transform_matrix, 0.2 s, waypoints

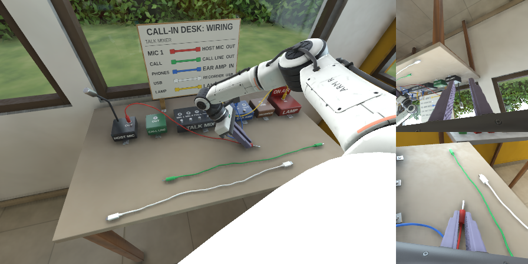R 391 -448 17, -52 -48 -70, -68 74 0, 13. L 418 358 194, 61 -55 -57, 67 74 0, 32. Base. Head -33 46. Camera 137 -43 531, 58 -38 -72, -54 -84 0
right matrix: -0.519 -0.677 -0.521 0.391 -0.476 0.736 -0.482 -0.448 0.710 -0.002 -0.704 0.017; gripper: 0.013
left matrix: -0.426 0.668 0.610 0.418 0.383 0.744 -0.547 0.358 -0.820 0.000 -0.573 0.194; gripper: 0.032
base: 0.000 0.000 0.000
head: -0.576 0.805

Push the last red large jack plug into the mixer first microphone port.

right matrix: -0.520 -0.678 -0.519 0.392 -0.476 0.735 -0.483 -0.448 0.709 -0.004 -0.705 0.034; gripper: 0.000
left matrix: -0.426 0.668 0.610 0.418 0.383 0.744 -0.547 0.358 -0.819 0.000 -0.573 0.194
head: -0.574 0.804
